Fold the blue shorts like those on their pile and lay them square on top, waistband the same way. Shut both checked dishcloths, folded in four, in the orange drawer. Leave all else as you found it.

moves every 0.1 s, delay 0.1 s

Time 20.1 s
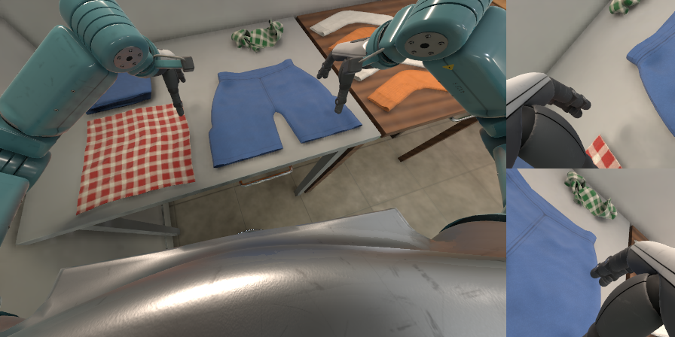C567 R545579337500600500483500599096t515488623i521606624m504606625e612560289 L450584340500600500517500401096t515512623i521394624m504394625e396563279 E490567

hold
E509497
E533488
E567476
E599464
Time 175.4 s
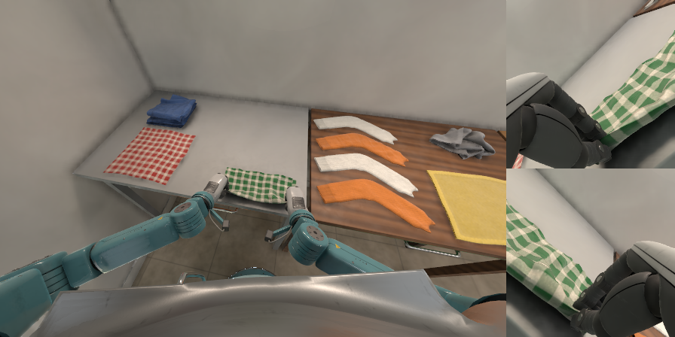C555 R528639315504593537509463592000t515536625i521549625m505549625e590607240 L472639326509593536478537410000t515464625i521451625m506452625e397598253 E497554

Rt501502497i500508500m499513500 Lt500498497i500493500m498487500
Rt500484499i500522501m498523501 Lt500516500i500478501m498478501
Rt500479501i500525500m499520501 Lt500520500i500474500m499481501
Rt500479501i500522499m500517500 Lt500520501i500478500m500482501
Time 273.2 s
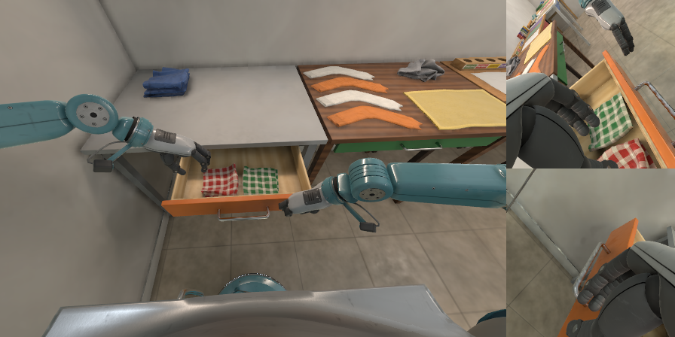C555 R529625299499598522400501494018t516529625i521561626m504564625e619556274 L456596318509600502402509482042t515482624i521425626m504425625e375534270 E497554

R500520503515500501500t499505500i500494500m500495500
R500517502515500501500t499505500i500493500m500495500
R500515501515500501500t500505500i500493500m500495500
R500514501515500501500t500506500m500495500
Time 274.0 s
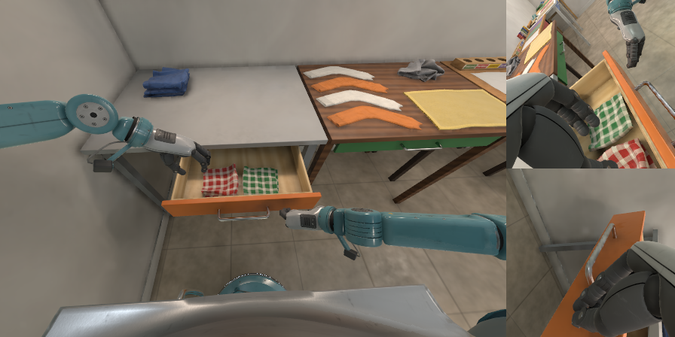C555 R528637302496580560400500494000t515540625i521551626m504552625e620571262 L456596318509600502402509482042t515482624i521425626m504425625e375534270 E497554

R500510502515500501500t502520491i498486494m500494497
R500509501515500500500t502511496i499492497m500497499
R500508502515500500500t501501500i500498499m500501501
R500507502516500501500e496515482
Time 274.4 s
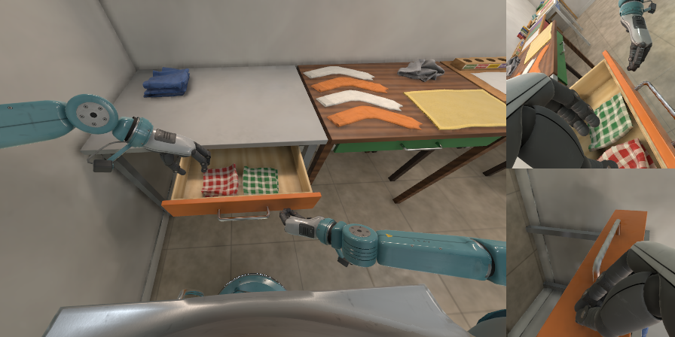C555 R528640303496565576400500495000t514543624i520551625m504550624e619579253 L456596318509600502402509482042t515482624i521425626m504425625e375534270 E497554

R500506501516500501500t501501499i501498499
R500506501515500501500
R500505501515500500500
R500505501515500500500
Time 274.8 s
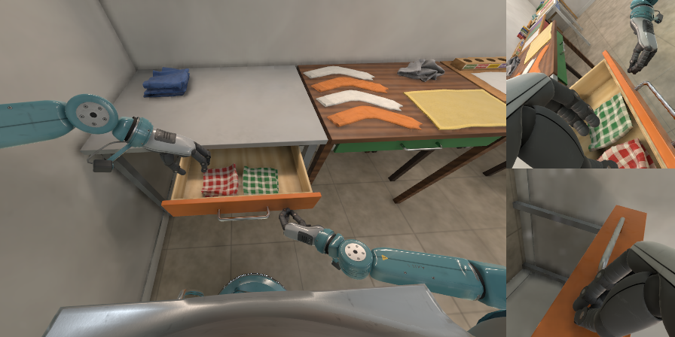C555 R529642304495547588400500495000t514542623i522551625m504551625e616585246 L456596318509600502402509482042t515482624i521425626m504425625e375534270 E497554

R500505501516500501500
R500505502516500501500
R500505501515500500500
R499504501513499500500
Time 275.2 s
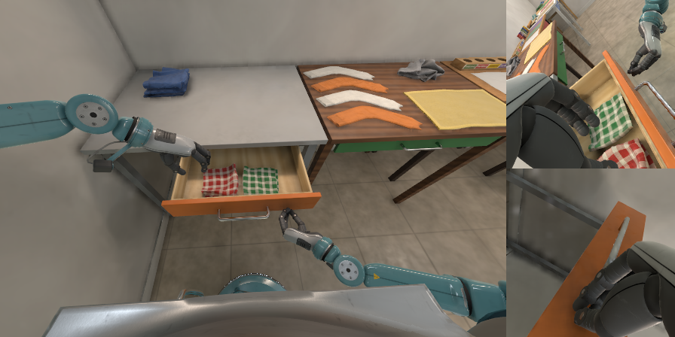C555 R529644305495526596400500495000t514542623i522551625m504551625e613590241 L456596318509600502402509482042t515482624i521425626m504425625e375534270 E497554

R500503501510499500500
hold
R500500500502500500500
hold
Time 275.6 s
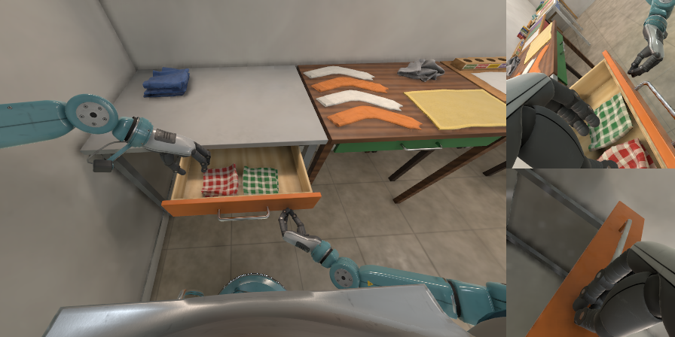C555 R528644305494517598400500494000t514542623i522551625m504551625e611591241 L456596318509600502402509482042t515482624i521425626m504425625e375534270 E497554

hold
R500501503502500500500
R499501506503500500500
R499501507
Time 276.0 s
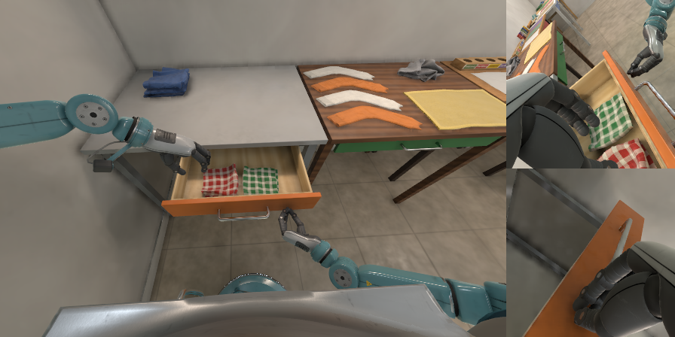C555 R528644306494515599400500494000t514542623i522551625m504551625e610592242 L456596318509600502402509482042t515482624i521425626m504425625e375534270 E497554

R499501508501500500500i499497499
R500500509
R501500511
R501500516
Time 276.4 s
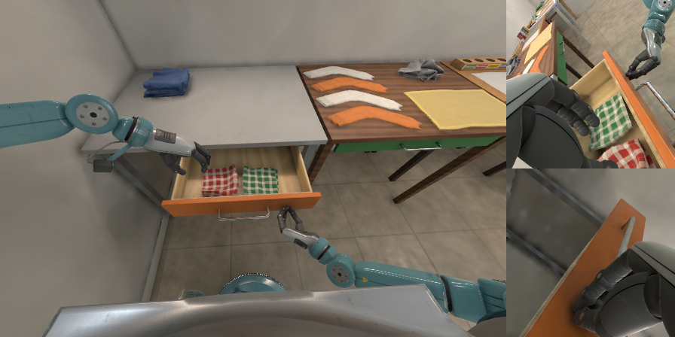C554 R528644308494514599400500494000t514541623i521550625m504550623e610593243 L456596318509600502402509482042t515482624i521425626m504425625e375534271 E497554

R501500521t503516495i499489496m500498500
R501500525t505529486i498480490m501494497
R501500526t506536481i497476487m501491496
R501499529
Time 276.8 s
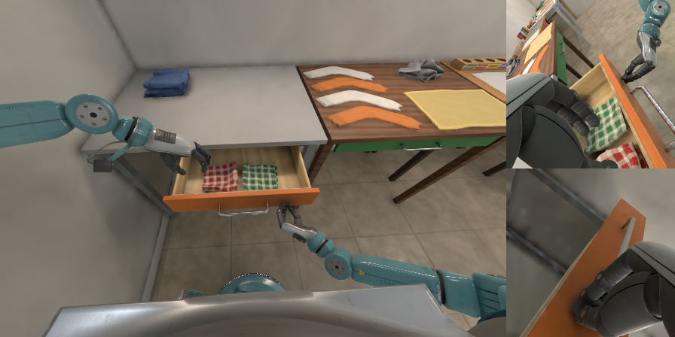C554 R527645314494514599400500493000t514545623i521549625m505549623e608593246 L456596318509600502402509482042t515482624i521425626m504425625e375534271 E497554

R501499531t506532481m500492496
R501499534
R501499535
R501499537t506531482
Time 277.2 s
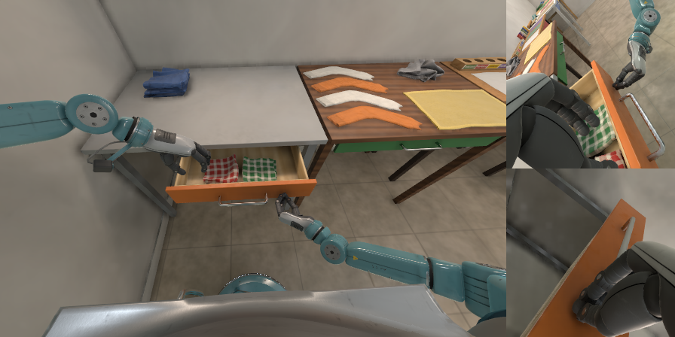C554 R527645324494514599400500493000t514546622i521549625m505549623e606594251 L456596318509600502402509482042t515482624i521425626m504425625e375534271 E497554

R501499538
R501499538
R501499538
R501499538t505525486i498482490m499494497
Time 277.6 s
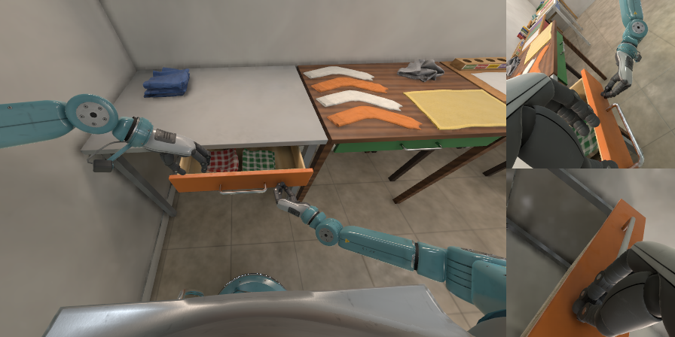C554 R526645336493514599400500493000t514546622i521549625m505549623e603595257 L456596318509600502402509482042t515482624i521425626m504425625e375534271 E497554

R501499538t503517491i498487494m499497499
R501498538t502510495i500492497m499500501
R501497538t502502498i501497499m499503502
R501498536t501497500i502501501m499505503
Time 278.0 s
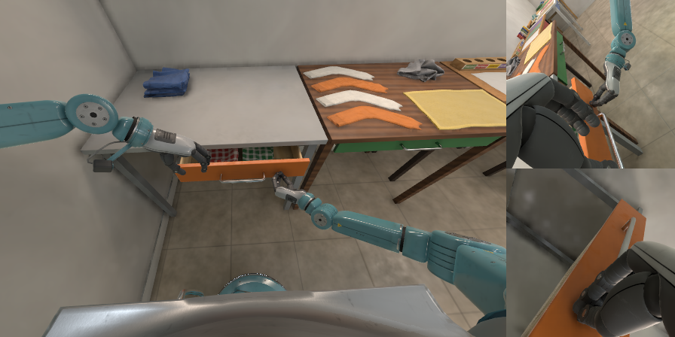C554 R525645348494514599400501493000t513544622i523549625m504549623e598594265 L456596318509600502402509482042t515482624i521425626m504425625e375534271 E497554

R501499535
R501498534
R501498533t502513495i499493497m500500501
R501498531t504527486i498484491m500495498
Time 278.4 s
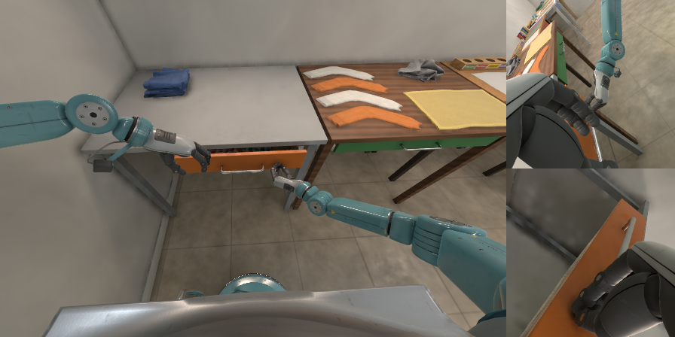C554 R525645359494514599400501493000t513542622i523548625m503550623e593593273 L456596318509600502402509482042t515482624i521425626m504425625e375534271 E497554

R501498529t506533481i497479487m501492496
R502498526t506530483i497479488
R502497524t508529484
R502497521
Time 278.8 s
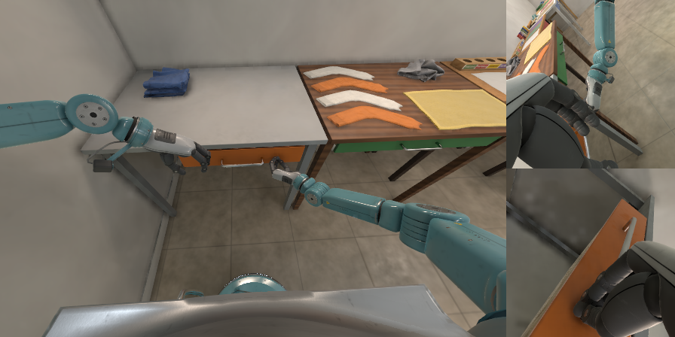C554 R524645366493514599400501493000t512548620i520545623m502549622e589592278 L456596318509600502402509482042t515482624i521425626m504425625e375534271 E497554

R502497519
R503497514
Rt506521489i499486493m502495499
Rt504514493i499491496m501497501
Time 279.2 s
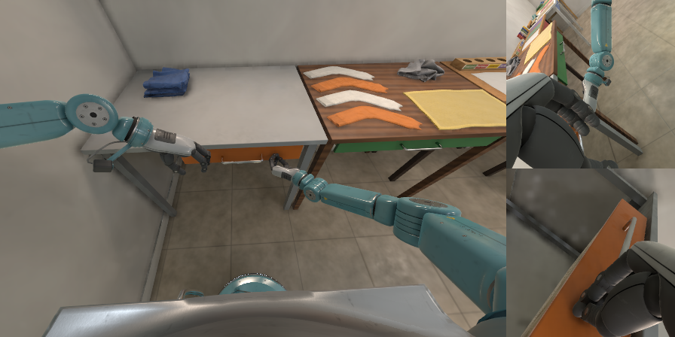C554 R524645369494514599400501493000t512548621i520546623m503550622e587591280 L456596318509600502402509482042t515482624i521425626m504425625e375534271 E497554

Rt503507497i501495499m501500502
R502498509t502500500i502500501m500502503
R502498511t501495500i503503501m499504503
R502498514t501496500
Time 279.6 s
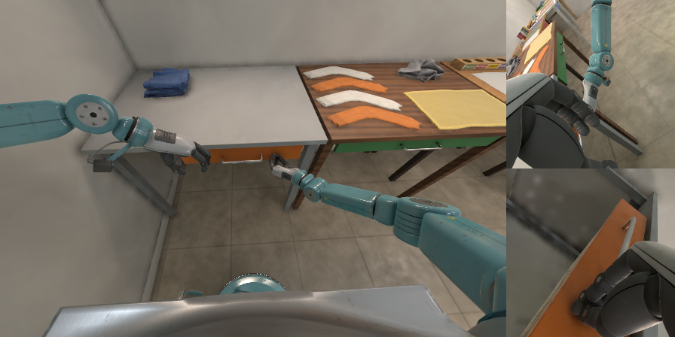C554 R524645369494514599400501494000t513545622i523547625m503550623e587591281 L456596318509600502402509482042t515482624i521425626m504425625e375534271 E497554

R502498516t501497500i501503501m499505504
R502498517
R502498517i501503501
R502498517t500498500i501503501
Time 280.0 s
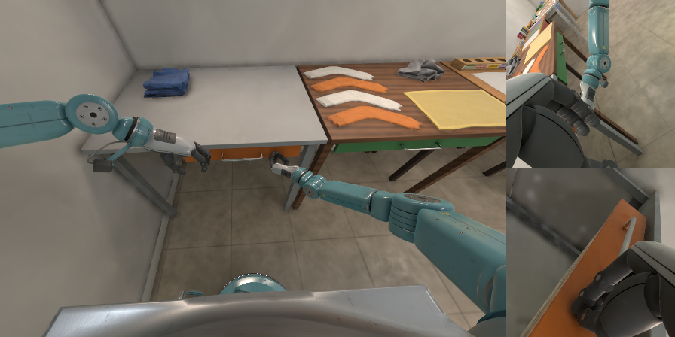C554 R524645372494514599400501494000t513543621i523548625m503550623e585590282 L456596318509600502402509482042t515482624i521425626m504425625e375534271 E497554

R502498516
R502498514
R502498513i501503501
R502498513
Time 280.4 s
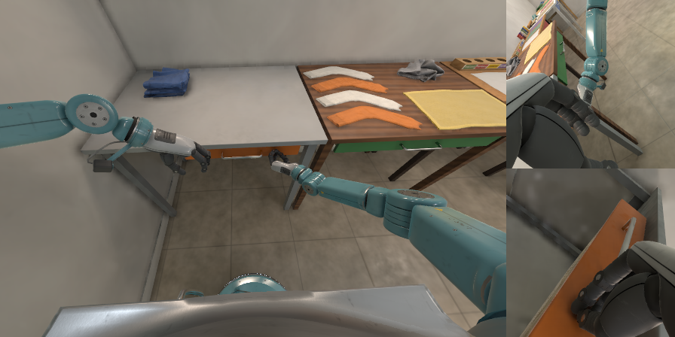C554 R524645375493514599400501493000t513542621i523547625m503549622e582589285 L456596318509600502402509482042t515482624i521425626m504425625e375534271 E497554

hold
hold
R504498507t500499500m498507504
R504498501
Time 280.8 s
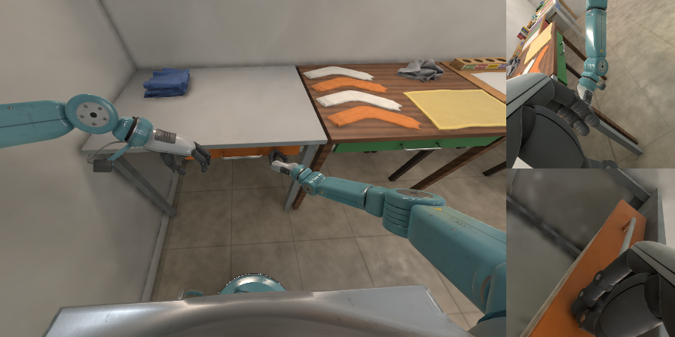C554 R524645375493514599400501493000t513542621i523547624m503549622e582589285 L456596318509600502402509482042t515482624i521425626m504425625e375534271 E497554

R503498493
R502498486t501505498i499497499m499502502
R501500487t503519492i498487494m501494497
Rt505531484i496479488m502488493
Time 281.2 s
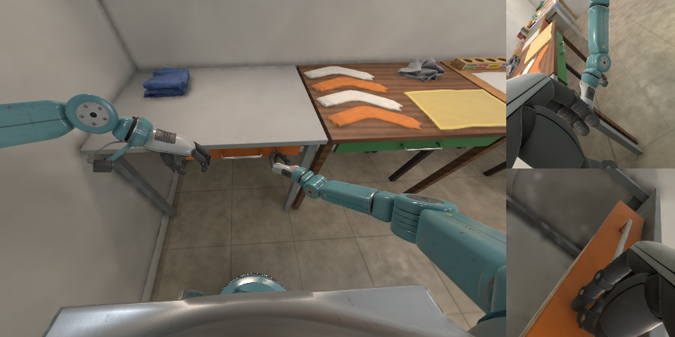C555 R525644371494514599400501494000t513546619i525548625m502553625e587590281 L456596318509600502402509482042t515482624i521425626m504425625e375534271 E497554

R500500499t500488504i498504502m501499501
Rt500485506
Rt500484508i502509504
R500500498t500482506i502511502m500508501
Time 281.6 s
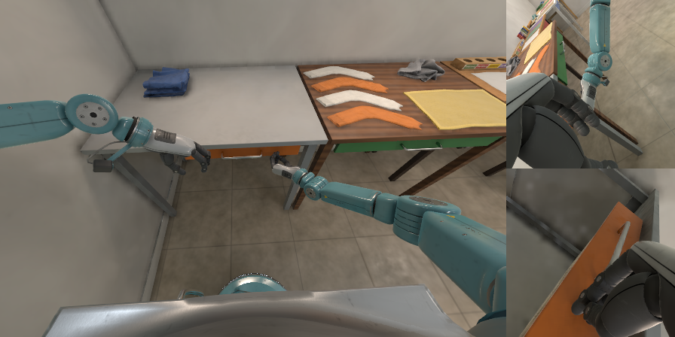C555 R525644370494514599400501494000t513552617i522548625m503549625e587590281 L456596318509600502402509482042t515482624i521425626m504425625e375534270 E497554

R501500488498500500500t499476505i502517502m500511500
R503499477497500500500t498470505i502520502m500519501
R505497471496500500500t498465505i504526502m500518502
R505496470495500500500t500476501i500521500m501520501
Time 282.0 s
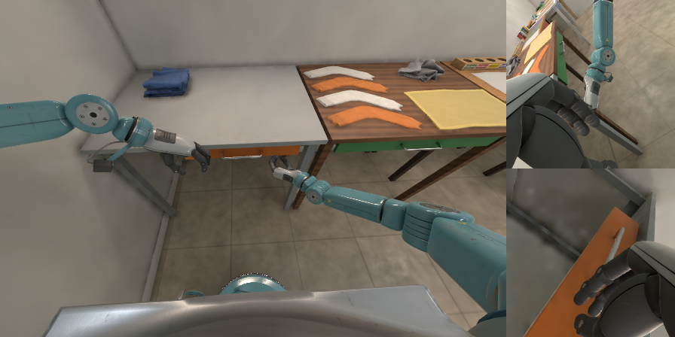C555 R526644362495518598400500494025t512526622i525567627m503566626e593591275 L456596318509600502402509482042t515482624i521425626m504425625e375534270 E497554

R505495471494500500500t501480500i500520499m501518500
R506494472494500500500t502487501i498514499m501516500
R507492473493500500500i498508499
R507490473491500500500
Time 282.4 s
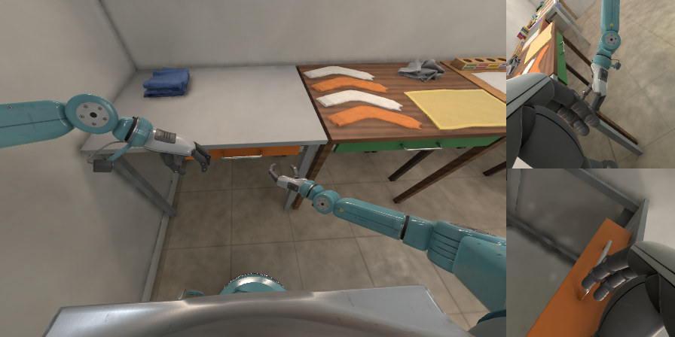C555 R528642350495527596400500495063t513508623i524586626m504585626e602592264 L456596318509600502402509482042t515482624i521425626m504425625e375534270 E497554

R505488475490500499500i498500500
R504488476490499499500i499499500
R506488477489500499500t501501501
R507489477488500500500i499499499m500500499
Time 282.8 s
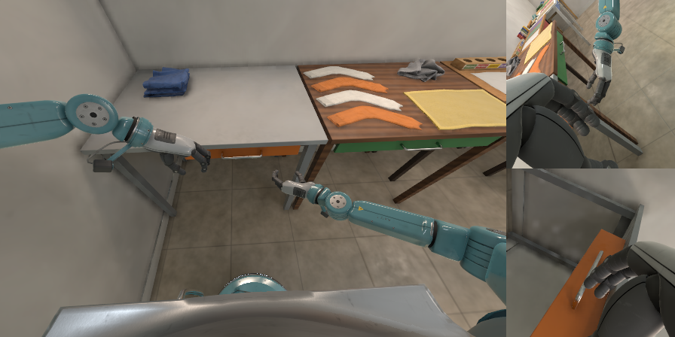C555 R531637339495542591400500494064t514507624i522586626m504586626e611583263 L456596318509600502402509482042t515482624i521425626m504425625e375534270 E497554

R506489479488500499500
R505490481489500499500
R504491486492500500500
R503494490494500500500
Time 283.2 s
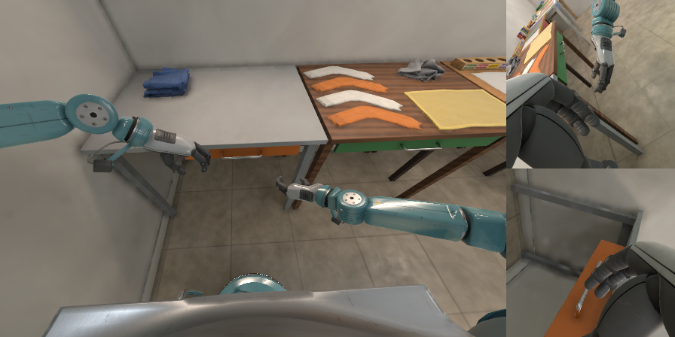C555 R533633331495555584400500494063t515508624i521586625m504586625e617572266 L456596318509600502402509482042t515482624i521425626m504425625e375534270 E497554

R502497494496500500500
hold
hold
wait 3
R499499501
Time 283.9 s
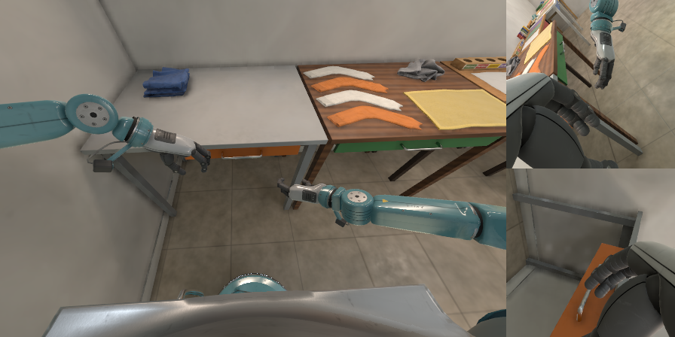C555 R533633329495558582400500494063t515508624i521586625m504586625e618570266 L456596318509600502402509482042t515482624i521425626m504425625e375534270 E497554

hold
R500500500
hold
hold
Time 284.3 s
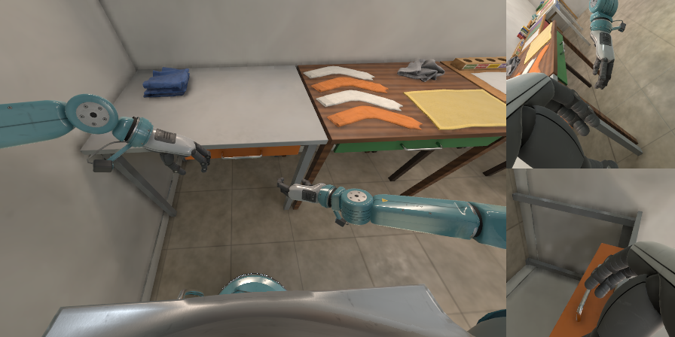C555 R533633329495558582400500494063t515508624i521586625m504586625e618570267 L456596318509600502402509482042t515482624i521425626m504425625e375534270 E497554

hold
hold
hold
hold
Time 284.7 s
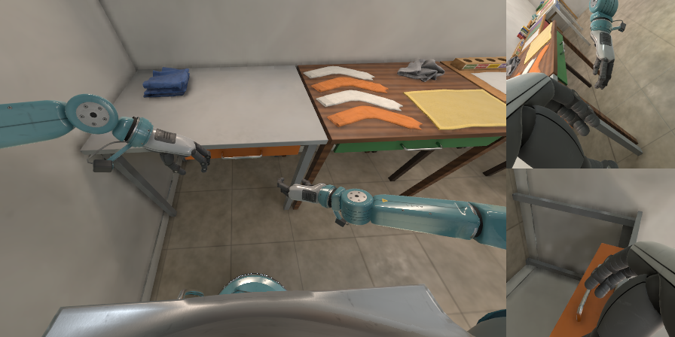C555 R533633329495558582400500494063t515508624i521586625m504586625e618570267 L456596318509600502402509482042t515482624i521425626m504425625e375534270 E497554

hold
hold
hold
hold
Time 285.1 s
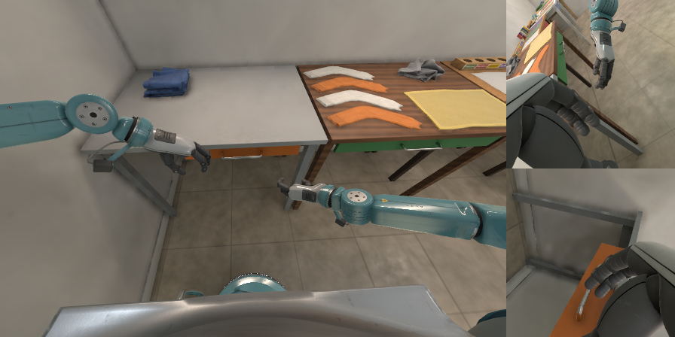C555 R533633329495558582400500494063t515508624i521586625m504586625e618570267 L456596318509600502402509482042t515482624i521425626m504425625e375534270 E497554

done
